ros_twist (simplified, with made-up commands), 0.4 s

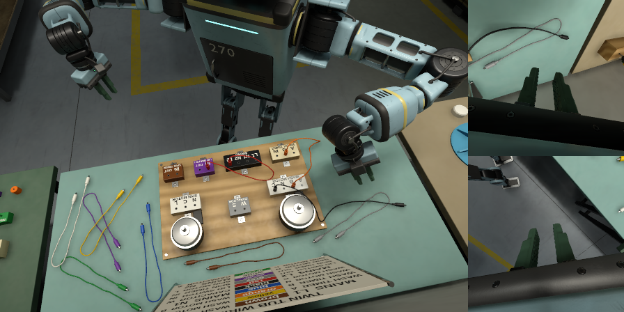R 380 -339 238, 0 15 -99, 100 1 0, 23. L 326 512 167, 2 59 -81, -44 73 52, 23. Base. Camera 763 323 916, -42 -23 -88, -41 91 -5

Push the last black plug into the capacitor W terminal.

right_twist: {linear: {x: 0.000, y: 0.000, z: 0.000}, angular: {x: 0.00, y: 0.00, z: 0.00}}
right_gripper: {position: 0.023}
left_twist: {linear: {x: -0.030, y: 0.146, z: -0.007}, angular: {x: -0.05, y: -0.62, z: 1.14}}
left_gripper: {position: 0.023}
cmd_vel: {linear: {x: 0.000, y: 0.000}, angular: {z: 0.000}}
